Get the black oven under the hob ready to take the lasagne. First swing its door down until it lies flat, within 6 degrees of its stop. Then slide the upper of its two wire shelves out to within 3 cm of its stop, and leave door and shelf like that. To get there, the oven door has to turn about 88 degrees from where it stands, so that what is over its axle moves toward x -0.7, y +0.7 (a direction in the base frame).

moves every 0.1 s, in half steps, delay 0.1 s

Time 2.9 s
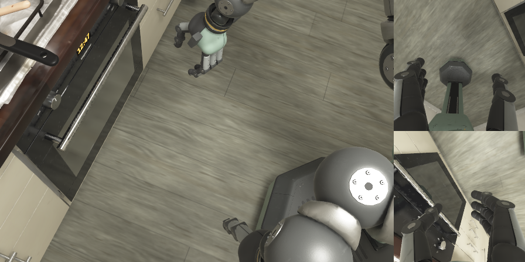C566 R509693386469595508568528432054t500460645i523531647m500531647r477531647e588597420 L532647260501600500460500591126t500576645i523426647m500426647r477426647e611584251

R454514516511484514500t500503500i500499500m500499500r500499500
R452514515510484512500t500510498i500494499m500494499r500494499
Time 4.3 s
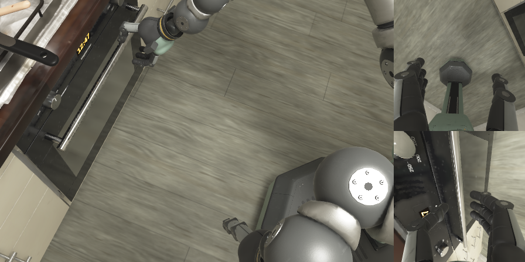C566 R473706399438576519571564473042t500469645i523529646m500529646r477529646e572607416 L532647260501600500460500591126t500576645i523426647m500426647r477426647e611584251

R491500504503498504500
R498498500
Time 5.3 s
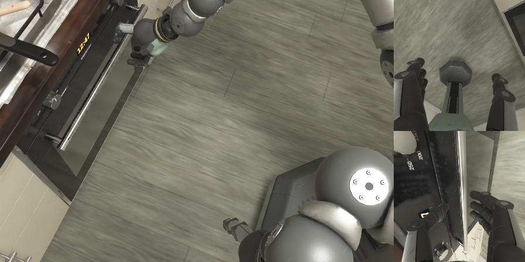C566 R470709400437575519571566474042t500469645i523529646m500529646r477529646e568610415 L532647260501600500460500591126t500576645i523426647m500426647r477426647e611584251

R468552504
R467550506t500505500i500496500m500496500r500496500
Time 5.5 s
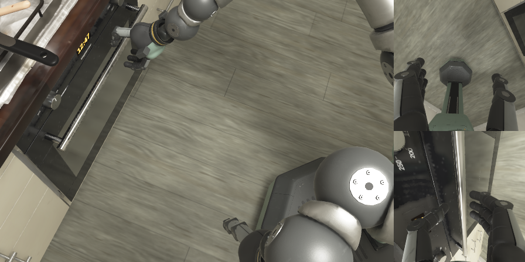C566 R466714401437575519571566474037t500472645i523526646m500526646r477526646e564614414 L532647260501600500460500591126t500576645i523426647m500426647r477426647e611584251

R471540507t500504500i500496500m500496500r500496500
R477530506t500504500i500496500m500496500r500496500
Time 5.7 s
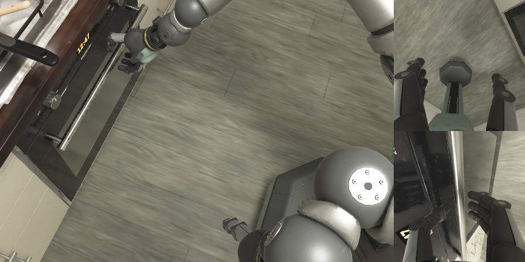C566 R462720402437575519571566474032t500474645i523524646m500524646r477524646e560617412 L532647260501600500460500591126t500576645i523426647m500426647r477426647e611584251

R482522503t500504500i500496500m500496500r500496500
R490510502t500504500i500496500m500496500r500496500
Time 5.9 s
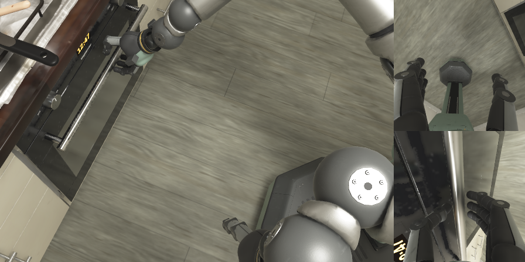C566 R460724403437575519571566474028t500476645i523521646m500521646r477521646e558619410 L532647260501600500460500591126t500576645i523426647m500426647r477426647e611584250

Rt500504500i500496500m500496500r500496500
Rt500504500i500496500m500496500r500496500
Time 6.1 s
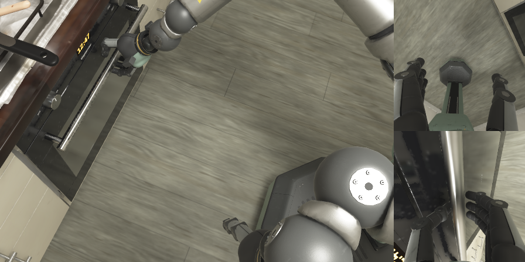C566 R458725403437575519571566474023t500478645i523519646m500519646r477519646e558619410 L532647260501600500460500591126t500576645i523426647m500426647r477426647e611584250

Rt500504500i500496500m500496500r500496500
Rt500504500i500496500m500496500r500496500
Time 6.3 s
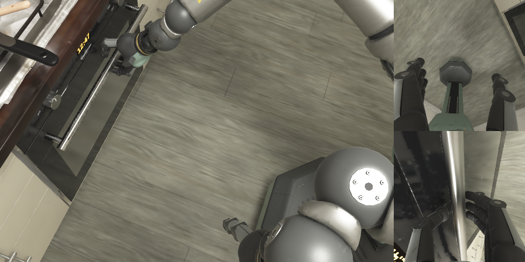C566 R459724403437575519571566474019t500481645i523517646m500517646r477517646e558619410 L532647260501600500460500591126t500576645i523426647m500426647r477426647e611584250

Rt500504500i500496500m500496500r500496500
Rt500504500i500496500m500496500r500496500
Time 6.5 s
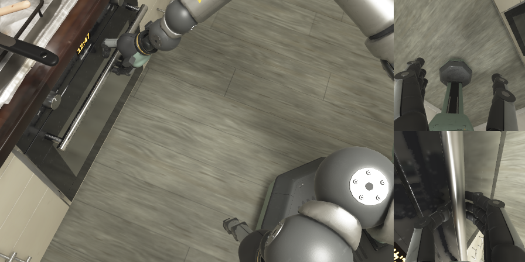C566 R459724403437575519571566474014t500483645i523515646m500515646r477515646e558619410 L532647260501600500460500591126t500576645i523426647m500426647r477426647e611584251

Rt500504500i500496500m500496500r500496500
Rt500504500i500496500m500496500r500496500
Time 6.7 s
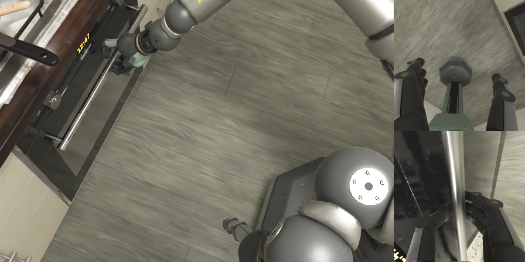C566 R459725403437575519571566474010t500485645i523512646m500512646r477512646e558619410 L532647260501600500460500591126t500576645i523426647m500426647r477426647e611584251

Rt500504500i500495500m500495500r500495500
Rt500504500i500495500m500495500r500495500
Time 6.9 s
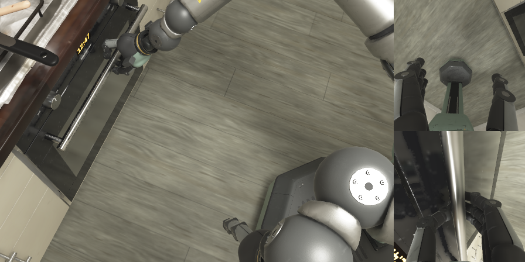C566 R459725403437575519571566474006t500487645i523510646m500510646r477510646e558619410 L532647260501600500460500591126t500576645i523426647m500426647r477426647e611584251

Rt500504500i500495500m500495500r500495500
R504494499t500504500i500496500m500496500r500496500
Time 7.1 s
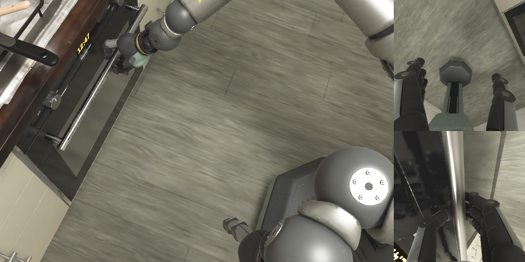C566 R459725403437575519571566474000t500489645i523507647m500507647r477507647e558619410 L532647260501600500460500591126t500576645i523426647m500426647r477426647e611584251

Rt500504500
Rt500504498i500498499m500498499r500498499
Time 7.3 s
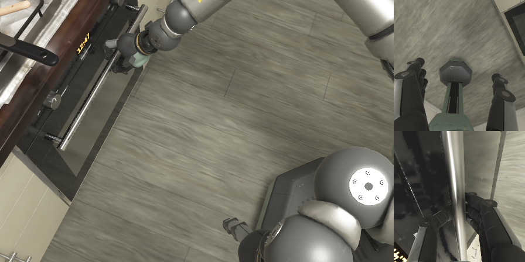C566 R459724403437575519571566474000t500490645i523505647m500506647r477505647e558619410 L532647260501600500460500591126t500576645i523426647m500426647r477426647e611584251

R504496499t500514493i500494497m500492496r500494497
Ri500494497r500494497
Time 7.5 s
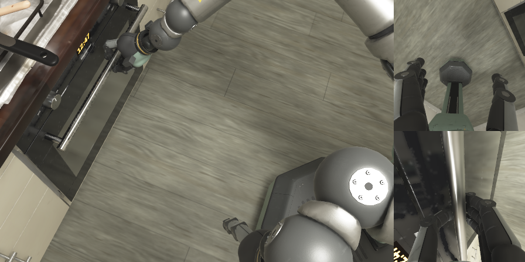C566 R459724403437575519571566474000t500492644i523503646m500506647r477503646e558619410 L532647260501600500460500591126t500576645i523426647m500426647r477426647e611584251

Rt500509496i500497499m500495498r500497499
R513498496t500519489i500494497m500488494r500493496
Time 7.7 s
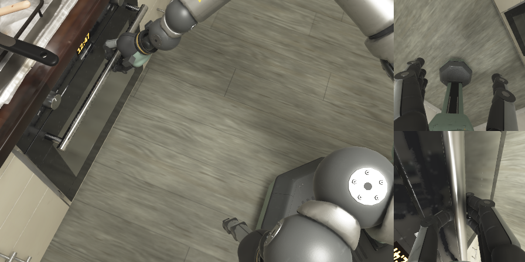C566 R459724403437575519571566474000t500493644i523500644m500506647r477501645e558619410 L532647260501600500460500591126t500576645i523426647m500426647r477426647e611584251

R525498491500500502500t500527481i500489494m500483491r500488493
R536502487500500502500i500490494r500489494
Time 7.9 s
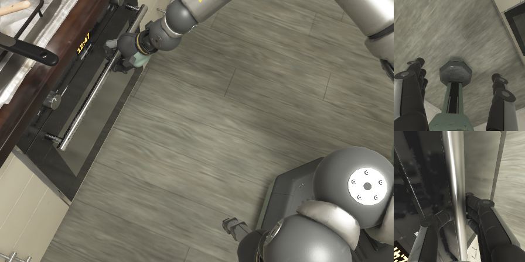C566 R459724403436575519570566474000t500493644i523498643m500505646r477499644e558619411 L532647260501600500460500591126t500576645i523426647m500426647r477426647e611584250

R552504483502500502500t500528481i500491495m500482491r500489494
R571510475502500502500
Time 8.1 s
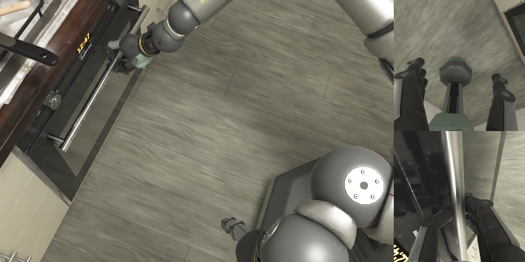C566 R462725402436574520569567474000t500493643i523496642m500505646r477498643e560618412 L532647260501600500460500592126t500576645i523426647m500426647r477426647e611583250

R590516469501500504500
R599522466501500506500e520502523
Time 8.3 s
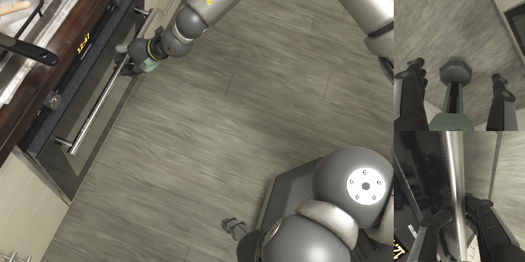C566 R470726399435573520568568474000t500493643i523496642m500505646r477498643e562618415 L532647260501600500460500592126t500576645i523426647m500426647r477426647e611583250

R598526468503500506500e513504514
R588528470503500506500t500526483e506510511
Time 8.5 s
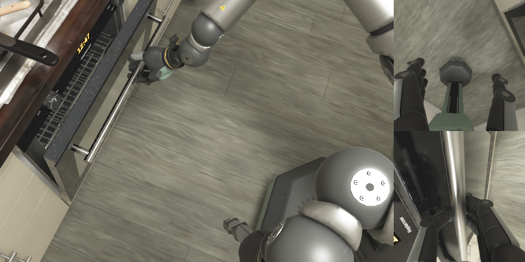C566 R479729395433571521567570475000t500494642i523497643m500506646r477499643e564618416 L533647260501600500460500591126t500576645i523426647m500426647r477426647e611584250

R582530473501500506500t500524485i500492496m500484492r500490495e502516510
R573528477501498504500t500511495i500496499m500492497r500495498
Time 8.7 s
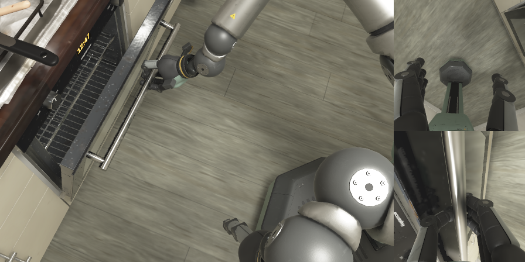C566 R487733392431570521565572475000t500495642i523496642m500506647r477498643e564620417 L532647260501600500460500592126t500576645i523426647m500426647r477426647e611584251

R558522481503498504500t500499500i500501500m500499500r500501500
R537512491m500499500
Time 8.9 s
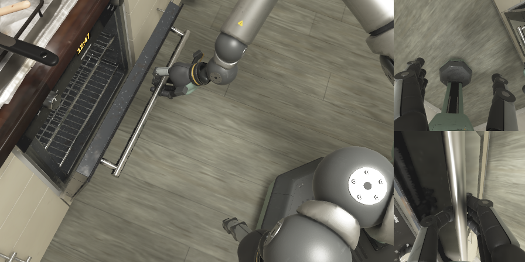C566 R493735390430568522564573476000t500493643i523497643m500507647r477499644e563622417 L532647260501600500460500592126t500576645i523426647m500426647r477426647e611584251

R522504496500500500500t500499499i500501499m500500499
Rt500500499m500501499r500501499
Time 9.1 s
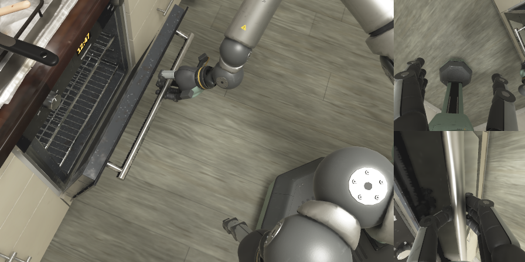C566 R495736390430568522564573476000t500491643i523498643m500507647r477500644e564622418 L532647260501600500460500592126t500576645i523426647m500426647r477426647e611584251

Rt500500499i500502500m500502500r500502500
Rt500495500i500508501m500506500r500508501
R504496497t500489501i500517502m500510500r500517502
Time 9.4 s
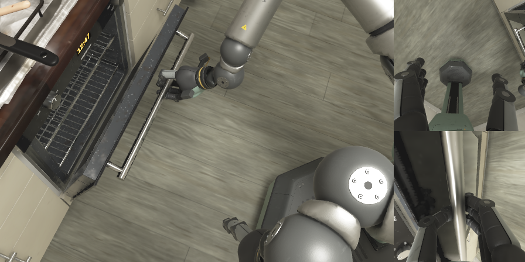C566 R495736390430568522564573476000t500490643i523500643m500508647r477502644e564622418 L532647260501600500460500592126t500576645i523426647m500426647r477426647e611584251

Rt500483501i500520503m500512500r500518502
Rt500483501i500518502m500513500r500516501
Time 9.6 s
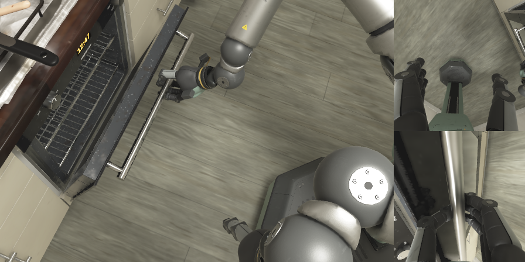C566 R495736390430568522564573476012t500484644i523509644m500514646r477511645e564622418 L532647260501600500460500591126t500576645i523426647m500426647r477426647e611584251

Rt500486501i500515502m500512500r500514501
R508486499t500488501i500513501m500512500r500513501
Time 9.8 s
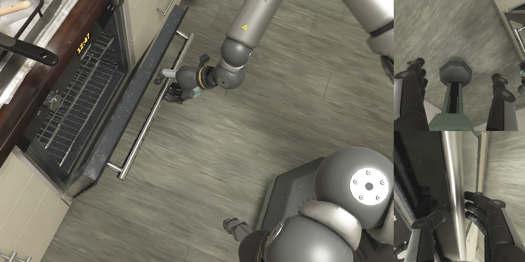C566 R495736390430568522564573476029t500474645i523520646m500521647r477521646e564622418 L532647260501600500460500591126t500576645i523426647m500426647r477426647e611584251

R515468495t500488500i500513500m500512500r500512500
R525450491i500510500m500509500r500510500
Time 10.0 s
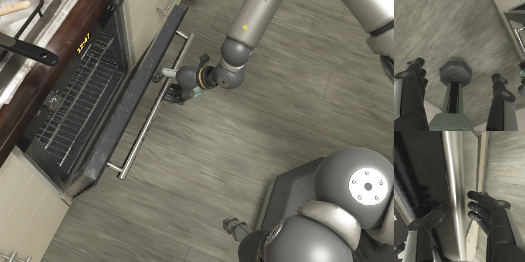C566 R496734389430568522564573476043t500468645i523528647m500528647r477528647e565620418 L532647260501600500460500591126t500576645i523426647m500426647r477426647e611584251

R532436488t500495500r500506500e521448494
R527424493498500498500t500499500m500503500e533434494
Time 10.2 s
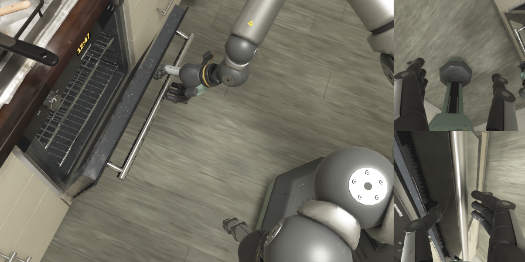C566 R499729388430569521564573476054t500462645i523534646m500534647r477534646e568614418 L532647260501600500460500591126t500576645i523426647m500426647r477426647e611584251

R513422504495496497500e553430501
R485434521488492492500e565442513
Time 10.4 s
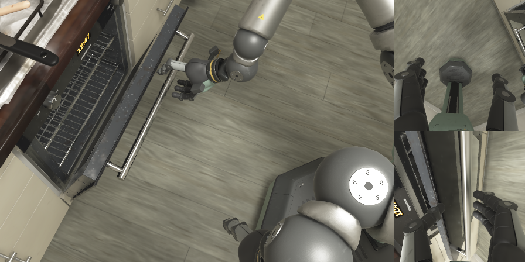C566 R501720387431569520565572476056t500462645i523535646m500535647r477536646e574606418 L532647260501600500460500591126t500576645i523426647m500426647r477426647e611584251

R452450539481490487500
R442464541482488489500
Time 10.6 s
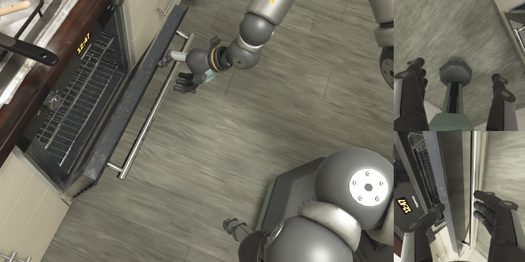C566 R498714390433573514568568474056t500462645i523536646m500536647r477536647e581602420 L533647260501600500460500592126t500576645i523426647m500426647r477426647e611584251

R451474533486490492500
R471482518491494496500
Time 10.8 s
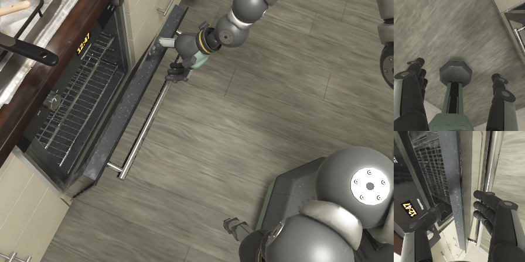C566 R492711395435576506572564473056t500462645i523536646m500536647r477536647e584602422 L532647260501600500460500591126t500576645i523426647m500426647r477426647e611584251

hold
R502496500
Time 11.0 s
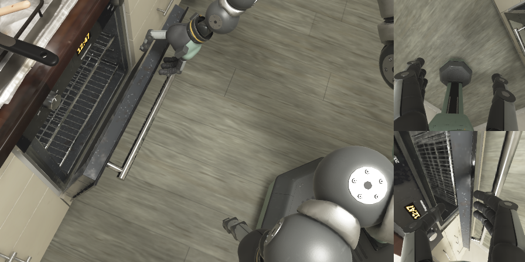C566 R489709396436577502574562472056t500462645i523536646m500536647r477536647e584602422 L532647260501600500460500591126t500576645i523426647m500426647r477426647e611584251

hold
hold
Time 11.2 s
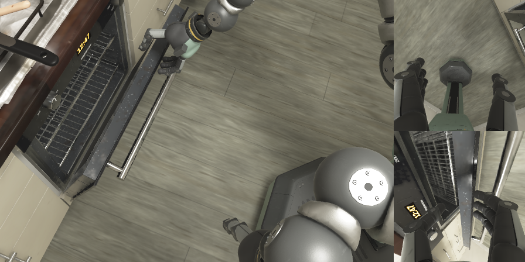C566 R489709396436577502574562472056t500462645i523536646m500536647r477536647e584602422 L532647260501600500460500591126t500576645i523426647m500426647r477426647e611584250

R500510500t500501500
R498530502t500507499i500496500m500496500r500496500
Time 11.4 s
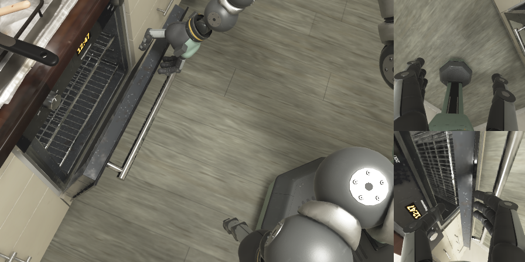C566 R489710396436577503574562472056t500462645i523536646m500536647r477536647e584602422 L532647260501600500460500591126t500576645i523426647m500426647r477426647e611584251

R492546503t500502500i500498500m500498500r500498500
R487554504500500502500t500505500i500497500m500497500r500497500
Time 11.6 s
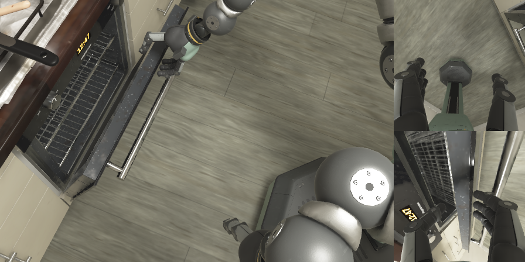C566 R488716397436577502574562472051t500465645i523534647m500534647r477534647e581607424 L532647260501600500460500591126t500576645i523426647m500426647r477426647e611584251

R509554496t500499500i500499500m500499500r500499500e479540510
R550546483503500504500t500499500e493520505
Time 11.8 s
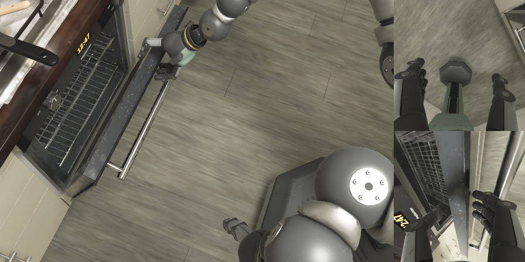C566 R488722397436577503573562472051t500465645i523533647m500533647r477533647e579611425 L532647260501600500460500591126t500576645i523426647m500426647r477426647e611584251

R580544471503498504500e501512508
R598550466501498504500t500503500i500501500m500499500r500499500e502518510
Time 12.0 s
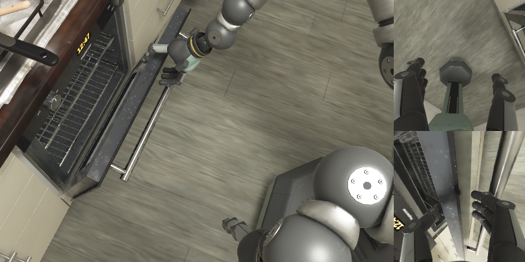C566 R495726394434575503572564474056t500460645i523531646m500533647r477533647e579612425 L532647260501600500460500592126t500576645i523426647m500426647r477426647e611584251

R594554467t500511499i500497500m500496500r500496500
R592556467501500504500t500518497i500492499m500492499r500492499
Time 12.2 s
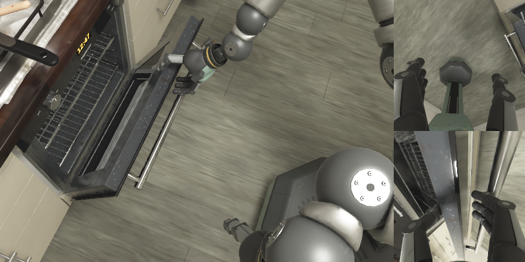C566 R505732390433574503571565474054t500460645i523531646m500532647r477532647e579614427 L533647260501600500460500591126t500576645i523426647m500426647r477426647e611584251

R588562470501498504500t500523495i500490498m500490498r500490498
R584566471499498504500t500501500i500505500m500504500r500504500
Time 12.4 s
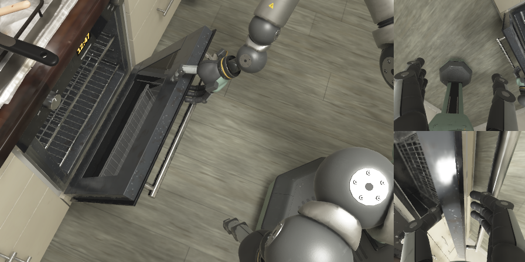C566 R514738387432573503570567474038t500471644i523526646m500526646r477526646e579620429 L532647260501600500460500591126t500576645i523426647m500426647r477426647e611584251

R582570471499498506500i500508501
R575572474501500506500t500491502i500508501m500508501r500508501
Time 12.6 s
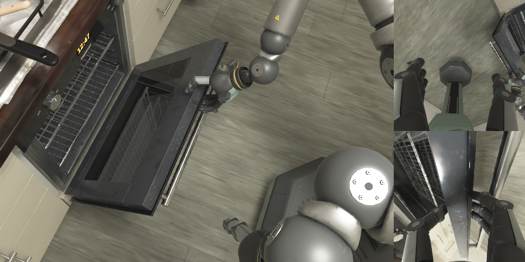C566 R523746383430572502569568474044t500469644i523531646m500531646r477531646e579631432 L532647260501600500460500591126t500576645i523426647m500426647r477426647e611584251

R569576477501500504500t500495501i500503500m500503500r500503500
R565580478501500504500t500498500i500501500m500501500r500501500
